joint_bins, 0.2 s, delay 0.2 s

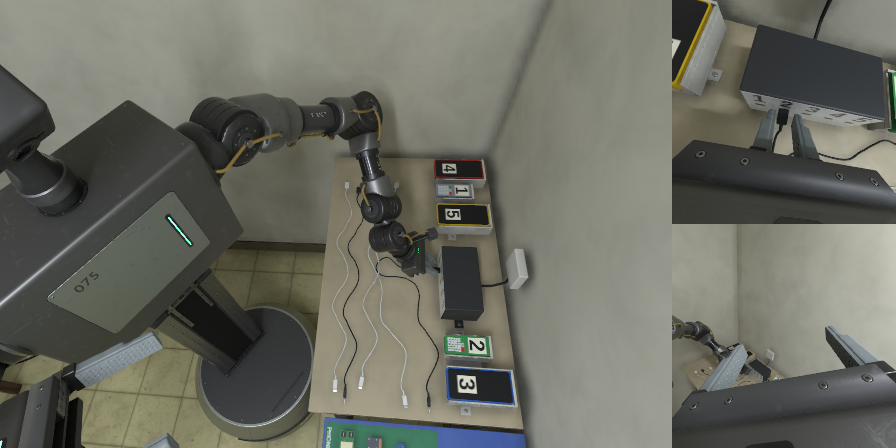R joints 100 51 -48 142 -42 -7 -71, 389 -67 746, 36 93 -7, 86 -30 41, 110. L joints 7 62 -54 104 2 -58 98, 431 501 68, 53 35 -77, 55 -84 0, 23. Torso joints 913. Base. Camera 569 10 1104, -37 36 -86, 78 62 -7

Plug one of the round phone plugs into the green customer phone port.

128 128 128 128 128 128 128 255 133 132 121 141 146 137 95 53 128 128 128 128
